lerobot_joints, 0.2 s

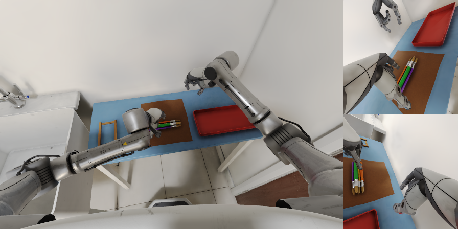R joints 33 27 -29 96 48 -72 -11, 670 -143 154, 0 0 -100, 63 78 0, 29, tips 13 19 134, 16 82 135, 7 47 80, -11 43 71. L joints 25 31 -63 112 9 -67 48, 516 40 73, 0 0 -100, -88 48 0, 70, tips 9 7 134, 16 -110 135, 7 -47 80, -11 -43 71. Torso joints 828. Base. Head -3 56. Camera 127 -4 755, 56 -3 -83, -5 -100 0
{"right_j1.pos": 32.5, "right_j2.pos": 27.3, "right_j3.pos": -28.6, "right_j4.pos": 96.1, "right_j5.pos": 48.2, "right_j6.pos": -72.4, "right_j7.pos": -10.8, "right_grip.pos": 28, "right_thumb_x.pos": 13.5, "right_thumb_y.pos": 19.2, "right_thumb_z.pos": 133.6, "right_index_x.pos": 16.1, "right_index_y.pos": 82.4, "right_index_z.pos": 135.5, "right_middle_x.pos": 6.7, "right_middle_y.pos": 47.0, "right_middle_z.pos": 80.2, "right_ring_x.pos": -10.9, "right_ring_y.pos": 43.4, "right_ring_z.pos": 71.5, "left_j1.pos": 25.1, "left_j2.pos": 30.7, "left_j3.pos": -63.2, "left_j4.pos": 112.5, "left_j5.pos": 8.7, "left_j6.pos": -67.3, "left_j7.pos": 48.4, "left_grip.pos": 67, "left_thumb_x.pos": 9.1, "left_thumb_y.pos": 7.4, "left_thumb_z.pos": 133.6, "left_index_x.pos": 16.1, "left_index_y.pos": -110.0, "left_index_z.pos": 134.8, "left_middle_x.pos": 7.1, "left_middle_y.pos": -46.8, "left_middle_z.pos": 80.3, "left_ring_x.pos": -10.8, "left_ring_y.pos": -43.1, "left_ring_z.pos": 71.0, "t1.pos": 828.5, "forward.pos": 0.0, "left.pos": 0.0, "turn_left.pos": 0.0, "pan.pos": -3.1, "tilt.pos": 55.9}

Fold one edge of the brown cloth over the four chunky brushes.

{"right_j1.pos": 32.5, "right_j2.pos": 27.3, "right_j3.pos": -28.6, "right_j4.pos": 96.1, "right_j5.pos": 48.2, "right_j6.pos": -72.4, "right_j7.pos": -10.8, "right_grip.pos": 29, "right_thumb_x.pos": 13.3, "right_thumb_y.pos": 19.1, "right_thumb_z.pos": 133.6, "right_index_x.pos": 16.5, "right_index_y.pos": 81.9, "right_index_z.pos": 135.3, "right_middle_x.pos": 6.6, "right_middle_y.pos": 47.4, "right_middle_z.pos": 80.5, "right_ring_x.pos": -10.9, "right_ring_y.pos": 43.4, "right_ring_z.pos": 71.4, "left_j1.pos": 25.1, "left_j2.pos": 30.7, "left_j3.pos": -63.2, "left_j4.pos": 112.5, "left_j5.pos": 8.7, "left_j6.pos": -67.3, "left_j7.pos": 48.4, "left_grip.pos": 71, "left_thumb_x.pos": 8.3, "left_thumb_y.pos": 10.4, "left_thumb_z.pos": 132.8, "left_index_x.pos": 16.4, "left_index_y.pos": -111.5, "left_index_z.pos": 134.6, "left_middle_x.pos": 7.2, "left_middle_y.pos": -46.9, "left_middle_z.pos": 79.6, "left_ring_x.pos": -10.8, "left_ring_y.pos": -43.1, "left_ring_z.pos": 71.1, "t1.pos": 828.5, "forward.pos": 0.0, "left.pos": 0.0, "turn_left.pos": 0.0, "pan.pos": -3.0, "tilt.pos": 55.9}
